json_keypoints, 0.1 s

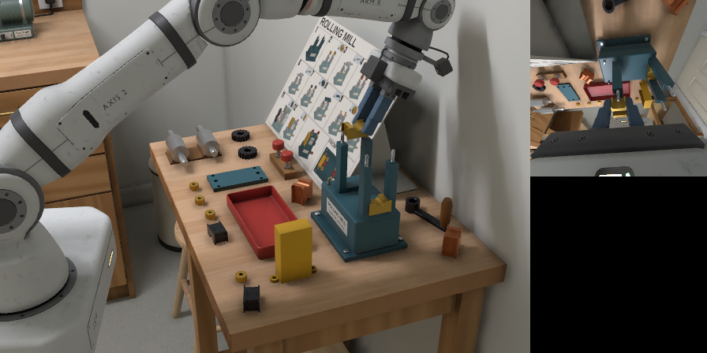R 619 243 1058, -45 -13 -89, 26 -96 1, 26. Base. Camera 396 -794 1551, 4 87 -49, 100 -6 -3
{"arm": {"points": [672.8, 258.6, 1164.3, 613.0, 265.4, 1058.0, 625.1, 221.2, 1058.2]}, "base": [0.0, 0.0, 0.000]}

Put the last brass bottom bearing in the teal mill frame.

{"arm": {"points": [673.1, 258.7, 1159.2, 616.7, 253.0, 1052.9, 622.0, 233.7, 1053.1]}, "base": [0.2, 0.0, 0.000]}
